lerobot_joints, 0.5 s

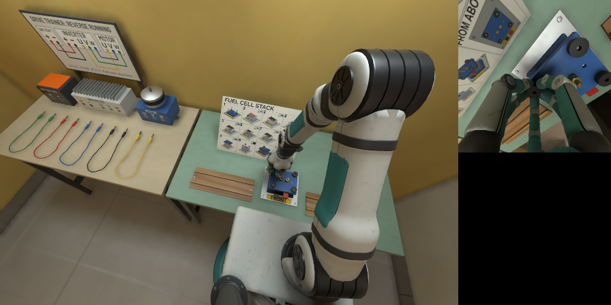R joints -12 33 128 1 18 -155, 444 83 95, 0 0 -100, -97 23 0, 20, tips 0 -18 146, 18 -6 146, 11 14 146, -11 14 146, -18 -6 146. Torso joints 838. Base. Camera 8 204 909, 50 13 -86, 25 -97 0
{"j1.pos": -12.0, "j2.pos": 33.4, "j3.pos": 128.3, "j4.pos": 0.6, "j5.pos": 18.3, "j6.pos": -155.2, "grip.pos": 13, "thumb_x.pos": 0.0, "thumb_y.pos": -18.3, "thumb_z.pos": 145.8, "index_x.pos": 17.7, "index_y.pos": -5.8, "index_z.pos": 145.9, "middle_x.pos": 10.9, "middle_y.pos": 14.2, "middle_z.pos": 145.6, "ring_x.pos": -10.6, "ring_y.pos": 14.3, "ring_z.pos": 145.5, "little_x.pos": -17.9, "little_y.pos": -6.1, "little_z.pos": 146.0, "t1.pos": 838.5, "forward.pos": 0.0, "left.pos": 0.0, "turn_left.pos": 0.0}

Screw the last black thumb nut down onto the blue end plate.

{"j1.pos": -12.0, "j2.pos": 34.1, "j3.pos": 128.0, "j4.pos": 0.6, "j5.pos": 17.8, "j6.pos": -149.0, "grip.pos": 3, "thumb_x.pos": 0.0, "thumb_y.pos": -6.0, "thumb_z.pos": 138.6, "index_x.pos": 0.0, "index_y.pos": -3.0, "index_z.pos": 135.8, "middle_x.pos": 0.7, "middle_y.pos": 3.6, "middle_z.pos": 137.9, "ring_x.pos": -2.2, "ring_y.pos": 2.6, "ring_z.pos": 137.9, "little_x.pos": 0.5, "little_y.pos": -1.2, "little_z.pos": 135.0, "t1.pos": 838.5, "forward.pos": 0.0, "left.pos": 0.0, "turn_left.pos": 0.0}
